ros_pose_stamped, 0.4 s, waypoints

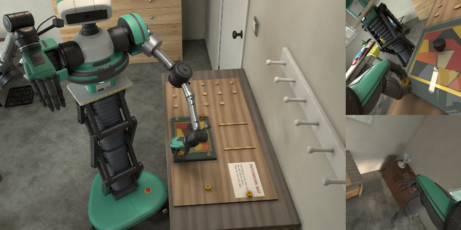R 508 -305 691, 0 0 -100, 100 0 0, 96, tips 15 -12 123, 21 106 124, 4 106 125, -13 107 122, -28 104 102. L 431 180 61, -4 -2 -100, 94 33 -5, 23, tips 22 -27 124, 23 -65 126, 7 -64 126, -10 -43 56, -22 -42 51. Base. Camera 1401 -437 1319, -64 39 -66, 54 84 -4
right_pose: {position: {x: 0.5077, y: -0.3053, z: 0.6908}, orientation: {x: 0.707, y: 0.707, z: -0.001, w: 0.000}}
right_gripper: {position: 0.0960}
right_thumb: {thumb_x: 0.0149, thumb_y: -0.0121, thumb_z: 0.1231}
right_index: {index_x: 0.0211, index_y: 0.1057, index_z: 0.1242}
right_middle: {middle_x: 0.0039, middle_y: 0.1063, middle_z: 0.1253}
right_ring: {ring_x: -0.0125, ring_y: 0.1067, ring_z: 0.1216}
right_little: {little_x: -0.0281, little_y: 0.1044, little_z: 0.1022}
left_pose: {position: {x: 0.4306, y: 0.1796, z: 0.0606}, orientation: {x: -0.578, y: -0.816, z: 0.020, w: 0.013}}
left_gripper: {position: 0.0227}
left_thumb: {thumb_x: 0.0215, thumb_y: -0.0269, thumb_z: 0.1241}
left_index: {index_x: 0.0234, index_y: -0.0654, index_z: 0.1262}
left_middle: {middle_x: 0.0068, middle_y: -0.0638, middle_z: 0.1257}
left_ring: {ring_x: -0.0104, ring_y: -0.0430, ring_z: 0.0556}
left_little: {little_x: -0.0221, little_y: -0.0421, little_z: 0.0505}
base: {forward: 0.0000, left: 0.0000, turn_left: 0.000}

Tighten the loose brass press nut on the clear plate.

right_pose: {position: {x: 0.5077, y: -0.3054, z: 0.6908}, orientation: {x: 0.707, y: 0.707, z: -0.001, w: 0.000}}
left_pose: {position: {x: 0.4305, y: 0.1793, z: 0.0603}, orientation: {x: -0.579, y: -0.815, z: 0.020, w: 0.013}}
left_gripper: {position: 0.0312}
left_thumb: {thumb_x: 0.0166, thumb_y: -0.0234, thumb_z: 0.1241}
left_index: {index_x: 0.0235, index_y: -0.0708, index_z: 0.1257}
left_middle: {middle_x: 0.0068, middle_y: -0.0703, middle_z: 0.1251}
left_ring: {ring_x: -0.0103, ring_y: -0.0409, ring_z: 0.0613}
left_little: {little_x: -0.0216, little_y: -0.0398, little_z: 0.0553}
base: {forward: 0.0001, left: 0.0000, turn_left: 0.000}
